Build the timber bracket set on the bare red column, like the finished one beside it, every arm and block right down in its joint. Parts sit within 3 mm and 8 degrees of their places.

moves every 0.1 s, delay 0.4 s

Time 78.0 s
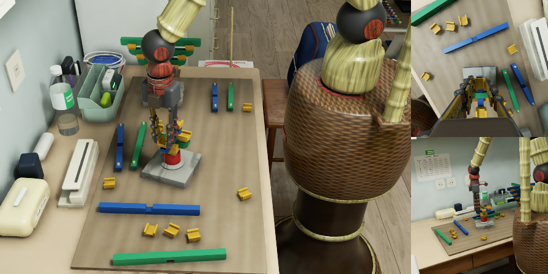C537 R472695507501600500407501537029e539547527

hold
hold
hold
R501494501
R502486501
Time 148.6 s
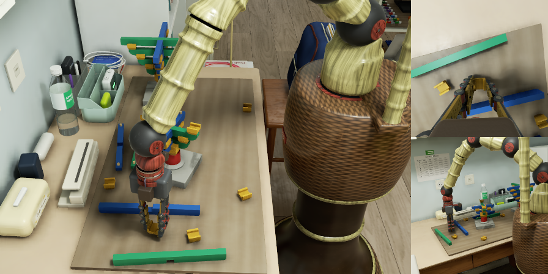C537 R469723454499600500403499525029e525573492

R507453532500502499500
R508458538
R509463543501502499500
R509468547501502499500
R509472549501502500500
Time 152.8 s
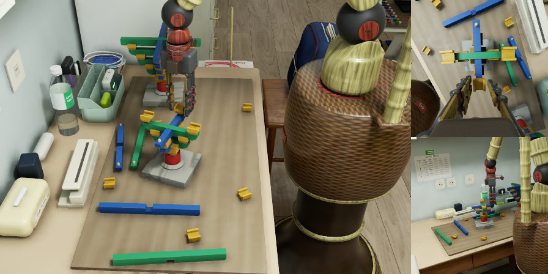C537 R483687534501600499407501537041e547534541

R505478497500502500500
R511473491500505500500
R520475482500509500500
R529482472500513500500
R534490466500515500500
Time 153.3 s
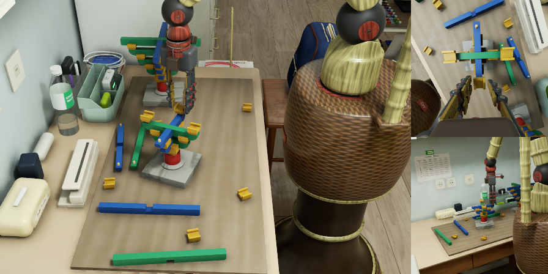C537 R483683534500600499407501538041e549533541

R535496464499516500500
R535501465499517499500
R536505466499517499500
R535510466499516499500e505499484
R534514466499515499500e501502482
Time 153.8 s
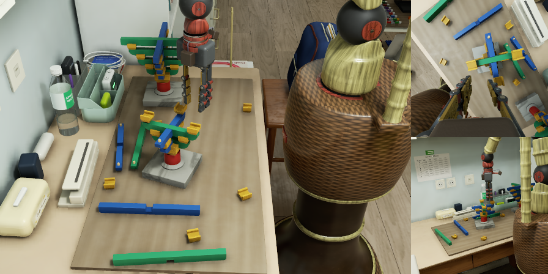C537 R496674521499600500417499556041e562526537

R533519467499515499500e496506480
R531526470499514499500e492510477
R528531473499513499500e486514474
R524536477499511500500e481518471
R520541481499509500500e476521470
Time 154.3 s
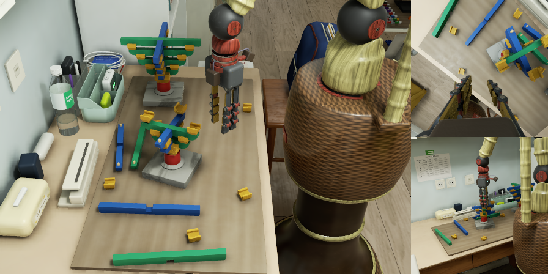C537 R514679503500600501437499578041e569524530

R517545486498507499500e471527468
R512544491498505499500
R507541495499503500500
R503533498
R503524500
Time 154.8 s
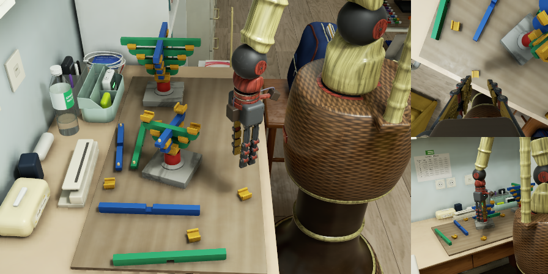C537 R526698490500600501454499589041e563532516

R501514501
R501508501
R501503501
hold
hold
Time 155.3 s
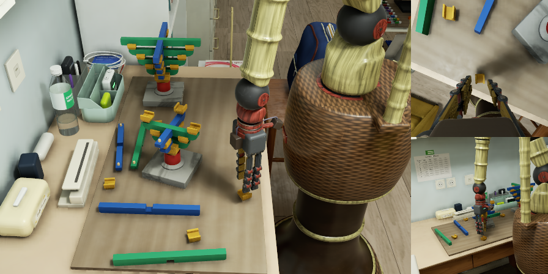C537 R529716488501600501457500590041e551545505

hold
R500506501
R500513502
R500518502
R501518501
R501513501
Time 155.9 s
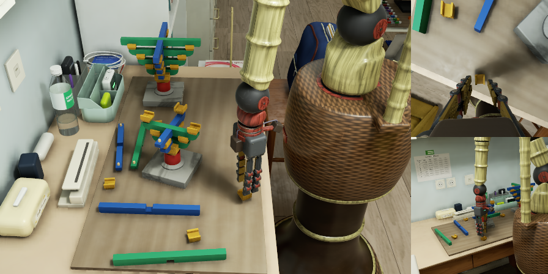C537 R529718488500600500457500590041e549547503

R501506501
R501501501
hold
hold
R501498501500500500460
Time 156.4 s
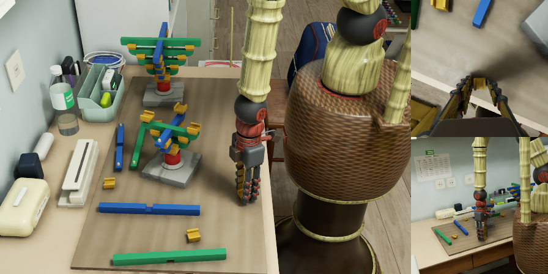C537 R529726488501600501457500590041e544554500

hold
hold
hold
hold
hold
hold
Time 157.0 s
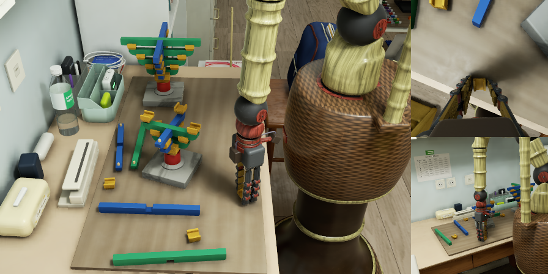C537 R529727488500600500457500590040e543555500

hold
hold
R500491500
R498483499
R490475494500497500500
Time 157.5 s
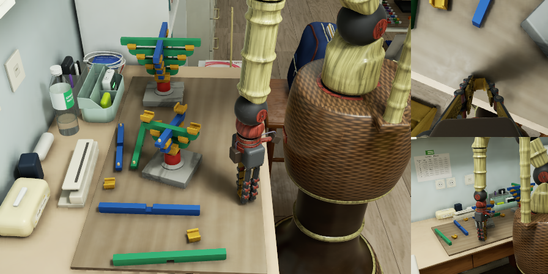C537 R529727488500600500457500590029e543555500

R480472490500493500500
R468468485500490500500
R462466485500488500500
R459464487500487500500
R458464491500486500500
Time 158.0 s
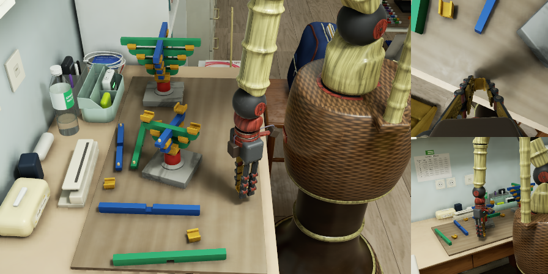C537 R527721487500600500456500590029e546550502

R457464497499485500500
R457464503499485501500
R458464510500485501500
R459465516500484501500
R461467522500484501500
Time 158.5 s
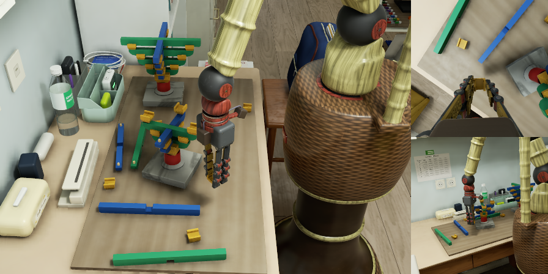C537 R507704480501600500437501578029e548543508

R463469527500485501500
R468473530501487501500
R473478531501488500500
R479486529501490500500
R484494525500492501500
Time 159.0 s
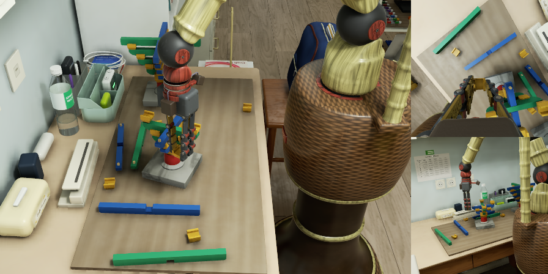C537 R483685486501600498416502554029e547538517

R491504515500495501500
R497511506
R501513501
R501509500
R502505501
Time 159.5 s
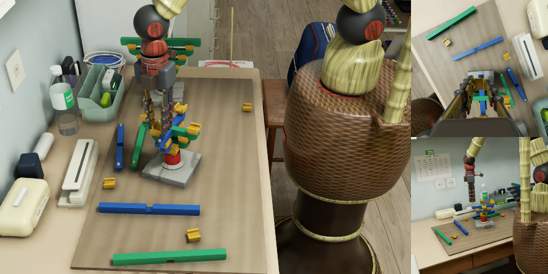C537 R470678500501600498407501538029e544537526

R502503501
hold
R501499501
hold
hold
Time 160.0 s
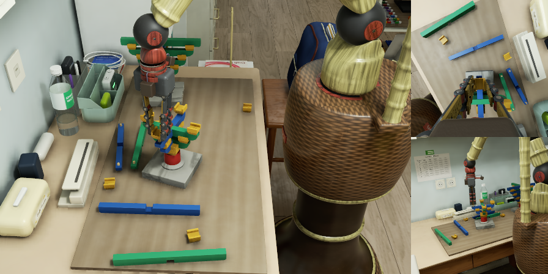C537 R470683501501600499407501537029e541540525

R501500501
R501503501
R501504501
R501503501
R501501501
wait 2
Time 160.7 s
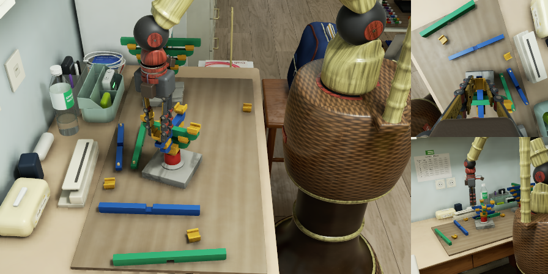C537 R470685501501600499407501537029e540540525

hold
R501498501500500500512
hold
hold
hold
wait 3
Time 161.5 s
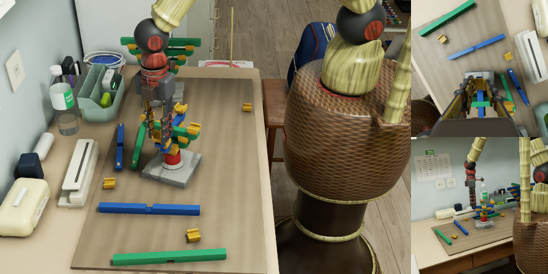C537 R470686501501600499407501537029e539541525

hold
R501494501
R501487501
R496479501500499500500
R488474501500498500500
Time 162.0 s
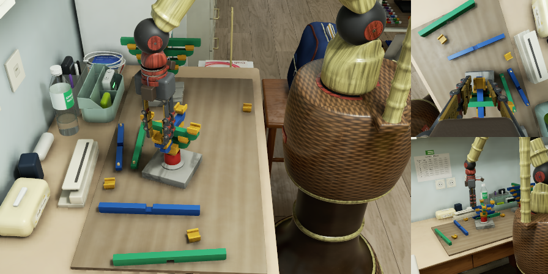C537 R470686501501600499407501537041e539541525

R475478503500495500500
R461489506500492500500
R454502511500490500500
R454511516500490500500
R459515523500489501500
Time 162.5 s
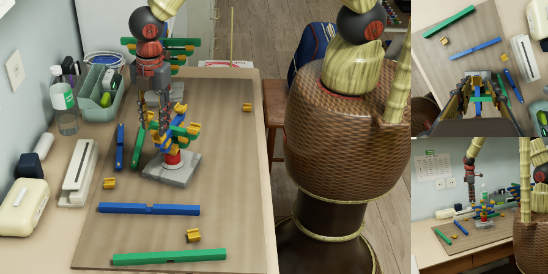C537 R466677501501600499406501535041e541539526

R465519529501488501500
R472522534501489501500
R479526537500489501500
R485528539500490502500
R490530540500491502500
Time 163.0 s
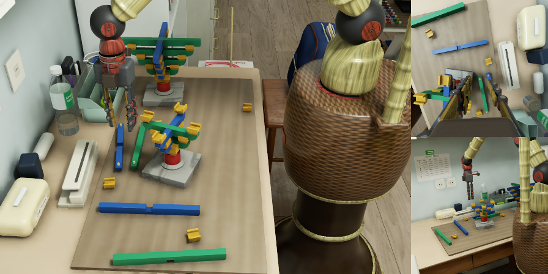C537 R443682508502600499401502517041e527549528

R495532539501492501500
R499535537501492501500
R501535532500494501500
R502534524500496501500
R502528515
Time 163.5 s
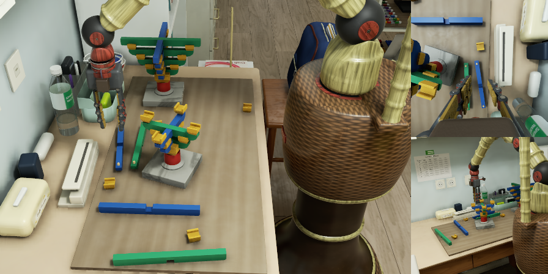C537 R433697528501600499400501498041e516561536

R503522507
R501513502
R502507500500499500500
R501502500
hold
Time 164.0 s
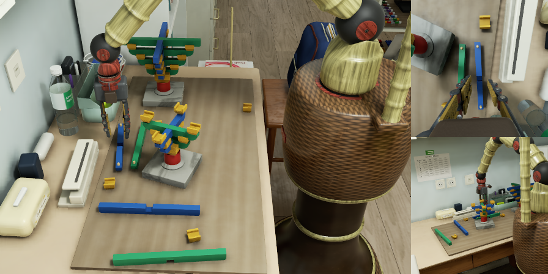C537 R433714540501600499400501490041e509572543

hold
hold
R501505501500500501488
R501513501
R502520501
R501521501
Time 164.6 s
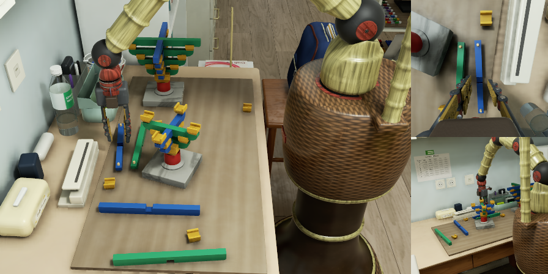C537 R433718540501600500401501489041e508575543

R501515501
R501506500
R501500500
hold
R501498501
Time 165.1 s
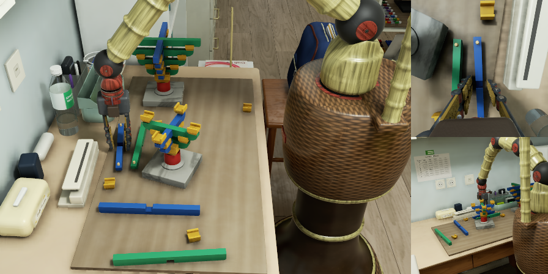C537 R433727540501600500401501489034e506580543

hold
R500498501500500500471
hold
hold
hold
hold
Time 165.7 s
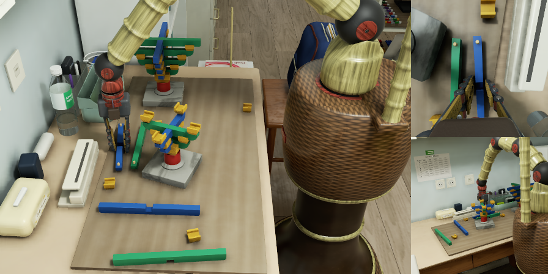C537 R433728540501600500401501489029e505581543

hold
hold
hold
R501497501
R501490501
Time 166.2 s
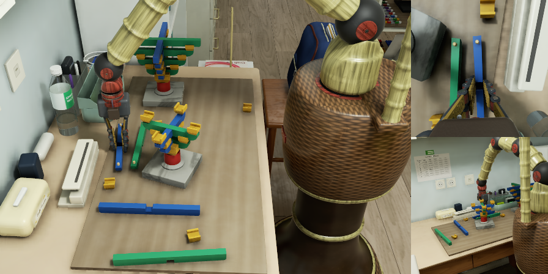C537 R433728540501600500401501489018e505581543

R501482501
R501470500
R503462500
R503452500500501500500
R505448499
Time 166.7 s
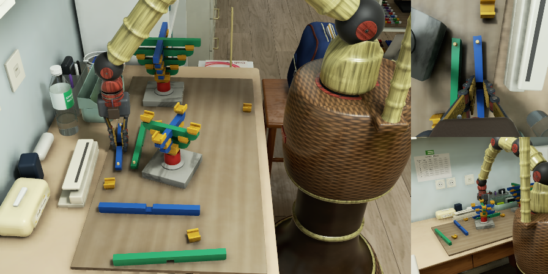C537 R433727540501600500401501489017e505581543

R508446497500502500500
R512447494500504499500
R516449492500505499500
R520451490500506499500
R526454487500508499500
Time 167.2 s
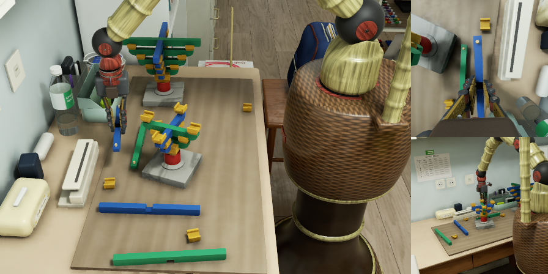C537 R434709540500600500400500490017e513566543

R530457485500510499500
R535463482500511499500
R539468480499512499500
R543476478499513499500
R544483477499514499500
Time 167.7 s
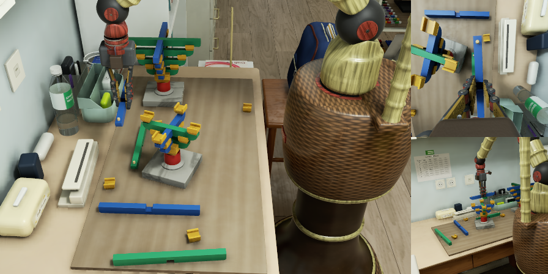C537 R443681535500600500400500500017e528548541

R543494478500514499500
R539503480500512499500
R529513485499509499500
R519519491499506499500
R510521497
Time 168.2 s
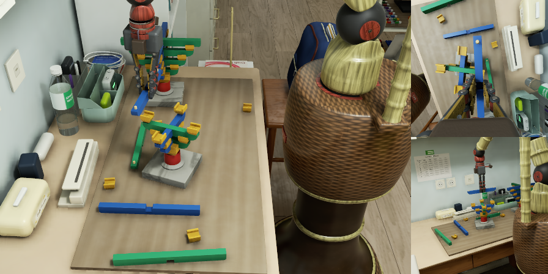C537 R463666524500600500403500523017e547533537

R504517500500501500500
R502512501
R501509501
R501505501
R501502501
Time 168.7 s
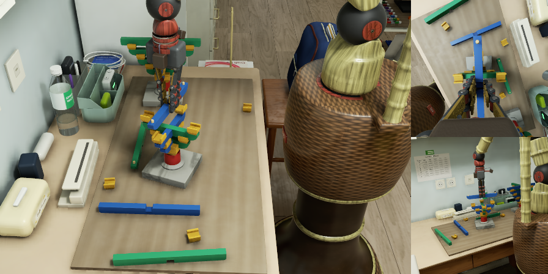C537 R476674517501600500407501536017e551532534

hold
hold
hold
R501501501
R501505502
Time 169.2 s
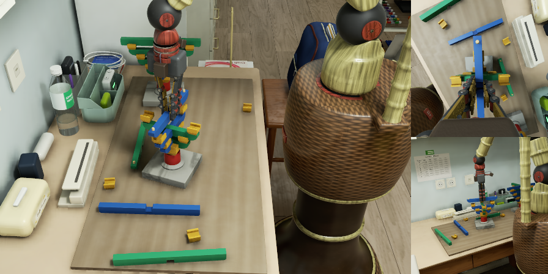C537 R476679517501600500407501537017e548534533

R501507502499500500500
R501506502
R502505502
R502507501
R503509501
R503510501
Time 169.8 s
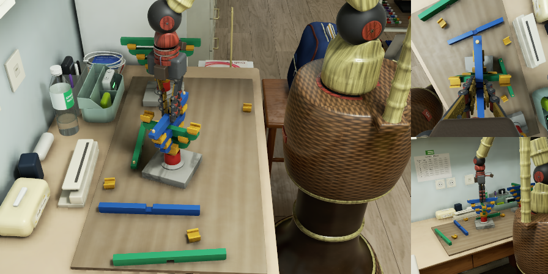C537 R476681517501600500407501537017e547535533

R503508502500499500500
R503507502500497500500
hold
hold
hold
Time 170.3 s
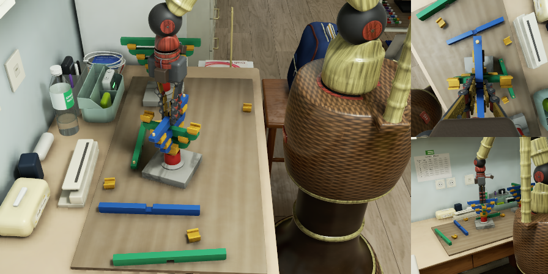C537 R476683517500600500407500537017e545536533

R503506502500499500510
hold
hold
hold
hold
hold
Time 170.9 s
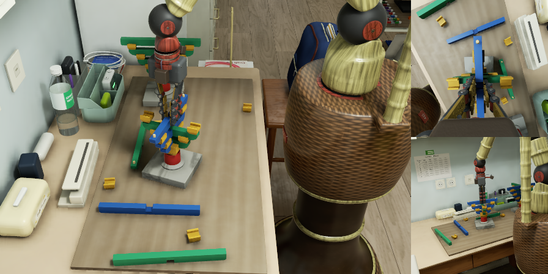C537 R476684517500600500406500535017e545537533

R502488500
R500474500500501501500
R497472500
R496484502
R496495503
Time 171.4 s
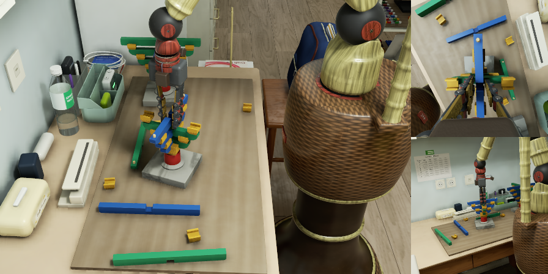C537 R477685518500600500406500534027e545537533

R497499502
hold
hold
hold
hold
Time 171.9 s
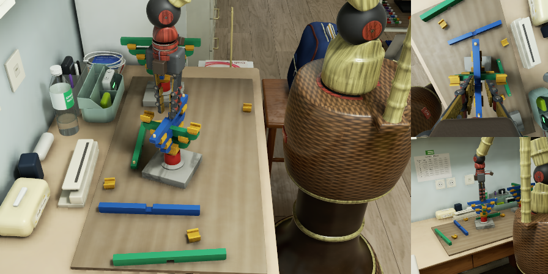C537 R475677518500600500406500535027e549534534

R501499501500500500473
hold
hold
R501498501
hold
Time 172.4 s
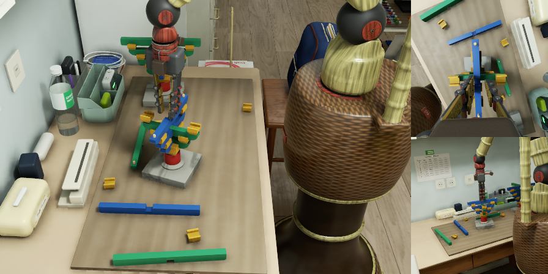C537 R475677518500600500406500535027e548534534

hold
hold
hold
hold
hold
